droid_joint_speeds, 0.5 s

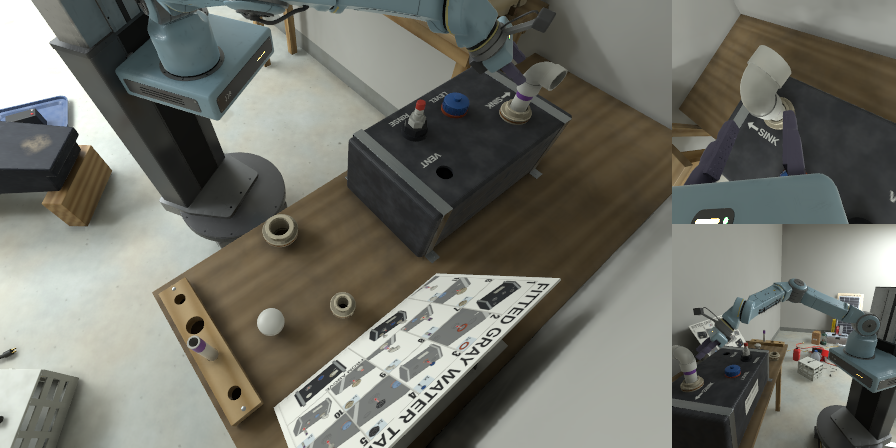R joints 30 66 65 75 91 -36 63, 831 33 284, 77 16 -61, 16 -99 -5, 54. Torso joints 526. Camera 732 -648 729, -20 47 -86, 93 37 -1

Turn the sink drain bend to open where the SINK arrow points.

[-0.49, -0.20, -0.46, -0.09, 0.13, -0.83, 1.36, 0.25, 0.000]
